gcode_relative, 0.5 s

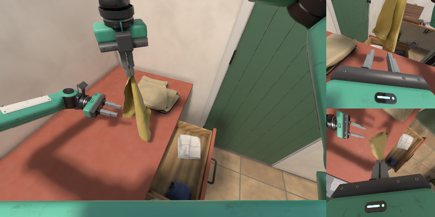R 469 99 1233, 3 2 -100, 33 -94 -1, 2. L 524 212 991, -14 -96 -24, -99 14 0, 35. Base. Head 0 48. Camera 134 2 1444, 67 0 -75, 0 -100 0

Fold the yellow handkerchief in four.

T1 G91 G1 X0.0 Y0.0 Z0.0 A0.0 B0.0 C0.0 S0.0
T2 G91 G1 X-2.2 Y-11.9 Z14.2 A0.4 B0.1 C2.2 S32.0
